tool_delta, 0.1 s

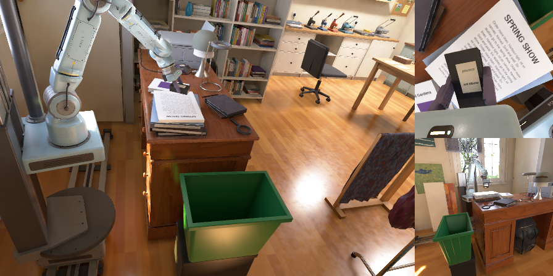R -60 518 1125, 49 86 -10, -21 0 -98, 48. Base. Camera 1466, 8 56 82, 99 -15 0

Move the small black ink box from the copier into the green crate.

R498498497500500500490 B500500500
